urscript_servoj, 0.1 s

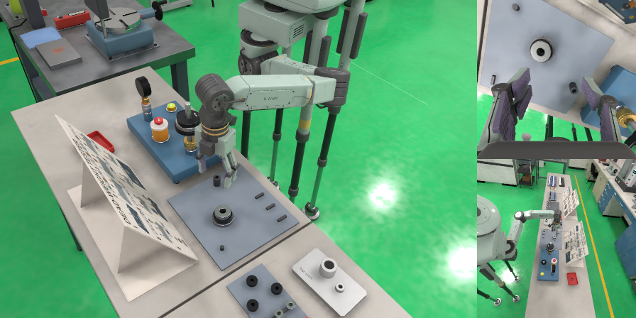R joints -77 107 74 95 70 104 146, 668 222 145, 0 -1 -100, 21 -98 0, 72. Torso joints 617. Base. Camera 1191 740 908, -55 -46 -70, -66 75 2
servoj([-1.3461, 1.8736, 1.2925, 1.6529, 1.2303, 1.8108, 2.5427])
rq_move(103)
set_torso([0.617])
set_base([0.000, 0.000, 0.0000])

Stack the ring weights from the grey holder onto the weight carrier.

servoj([-1.3537, 1.8249, 1.3644, 1.6406, 1.3047, 1.7496, 2.5448])
set_torso([0.616])
set_base([0.000, 0.000, 0.0001])
